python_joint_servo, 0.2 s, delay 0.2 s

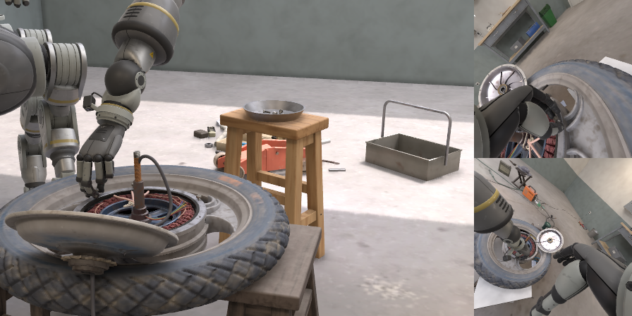R joints 30 -1 -66 135 -52 -98 40, 427 64 646, 0 0 -100, 100 0 0, 81, tips 13 -10 103, 18 89 104, 3 90 105, -11 90 102, -24 88 86. L joints 76 37 -83 72 34 -10 9, 599 132 330, 1 0 -100, -64 77 0, 12, tips 13 -27 105, 20 -52 105, 5 -52 105, -9 -34 55, -18 -33 50. Torso joints 22. Camera 1586 -136 713, -83 46 -31, 49 87 0
right.servo_j([0.518, -0.015, -1.147, 2.357, -0.903, -1.703, 0.693])
right.gripper.move(0.081)
right.move_thumb(0.013, -0.010, 0.103)
right.move_index(0.018, 0.089, 0.104)
right.move_middle(0.003, 0.090, 0.105)
right.move_ring(-0.011, 0.090, 0.102)
right.move_little(-0.024, 0.088, 0.086)
left.servo_j([1.333, 0.637, -1.451, 1.265, 0.596, -0.177, 0.158])
left.gripper.move(0.012)
left.move_thumb(0.013, -0.027, 0.105)
left.move_index(0.020, -0.052, 0.105)
left.move_middle(0.005, -0.052, 0.105)
left.move_ring(-0.009, -0.034, 0.055)
left.move_little(-0.018, -0.033, 0.050)
torso.move(0.022)

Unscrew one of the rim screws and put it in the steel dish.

right.servo_j([0.517, -0.015, -1.146, 2.356, -0.901, -1.703, 0.694])
left.servo_j([1.738, 0.544, -2.149, 1.170, 0.808, 0.120, 0.206])
left.move_thumb(0.013, -0.027, 0.104)
left.move_middle(0.005, -0.053, 0.105)
